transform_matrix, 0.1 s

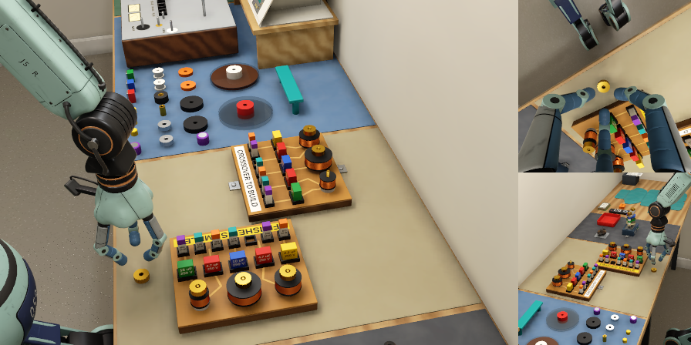R 251 -80 71, -1 1 -100, 88 47 0, 33, tips 0 -25 147, 21 12 146, -21 12 146. Base. Camera 334 -836 809, 14 77 -63, 98 -21 -5
matrix: -0.467 0.884 -0.008 0.251 0.884 0.467 0.006 -0.080 0.009 -0.005 -1.000 0.071; gripper: 0.033; thumb: 0.000 -0.025 0.147; index: 0.021 0.012 0.146; middle: -0.021 0.012 0.146
base: 0.000 0.000 0.000

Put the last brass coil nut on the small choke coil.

matrix: -0.470 0.882 -0.010 0.251 0.882 0.470 0.004 -0.081 0.008 -0.007 -1.000 0.066; middle: -0.022 0.012 0.146
